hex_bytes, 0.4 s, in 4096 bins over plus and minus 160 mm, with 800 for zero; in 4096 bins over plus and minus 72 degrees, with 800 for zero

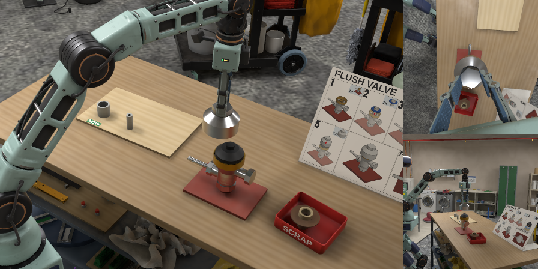R 91 752 1077, -1 100 0, 18 0 98, 46. Base. Camera 1038, 3 62 78, 100 -5 0

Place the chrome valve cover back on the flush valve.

6986E695C80680A6E8C07800800800
